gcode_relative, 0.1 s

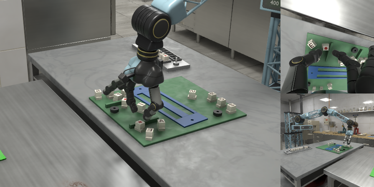R 960 -68 77, -1 -12 -99, -8 -99 12, 30, tips 0 -28 175, 30 125 157, 0 26 178, -30 125 157. Camera 1883 733 702, -68 -60 -42, -66 75 2

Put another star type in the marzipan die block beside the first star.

G91 G1 X-1.5 Y1.2 Z-7.0 A0.4 B-0.3 C0.0 S29.8
